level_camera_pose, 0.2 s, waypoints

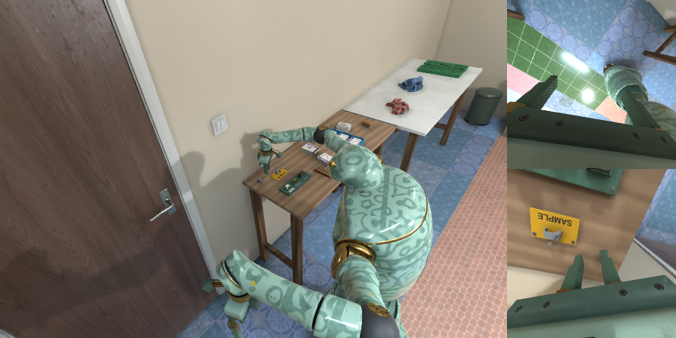R -33 997 1210, -2 100 1, -32 1 -95, 28. L -102 773 338, 0 100 0, 39 0 92, 110. Base. Camera 1083, -7 63 77, 99 11 0
R492749552498600501468501405028 L475693335500600500539500592110 B500500500

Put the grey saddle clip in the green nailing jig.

R481751553496600503445501416028 L475693334500600500539500592110
